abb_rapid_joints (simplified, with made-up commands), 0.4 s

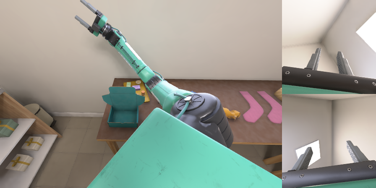R joints 50 37 -10 75 -23 35 -15, 771 -414 632, 56 48 67, 63 27 -73, 85. L joints 31 25 22 95 -51 10 -16, 675 576 596, 67 14 73, -72 -10 69, 40. Torso joints 748. Base. Head -52 46. Camera 106 -64 739, 42 -54 -73, -79 -62 0
T_ROB_R: MoveAbsJ [49.6,37.4,-9.8,74.8,-22.8,35.4,-15.2], v10, fine, tool0;
T_ROB_R: g_MoveTo 85.0;
T_ROB_L: MoveAbsJ [31.4,24.8,22.3,94.7,-51.3,10.2,-15.8], v10, fine, tool0;
T_ROB_L: g_MoveTo 40.3;
Set_torso [747.7];
Set_base [0.0,0.0,0.0];
Set_head [-51.9,46.3];

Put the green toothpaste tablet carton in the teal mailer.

T_ROB_R: MoveAbsJ [47.9,41.0,-11.2,70.6,-23.8,13.0,-11.3], v400, fine, tool0;
T_ROB_L: MoveAbsJ [33.6,50.1,-11.9,90.2,-19.6,-29.7,-16.3], v400, fine, tool0;
Set_base [0.1,0.0,0.0];
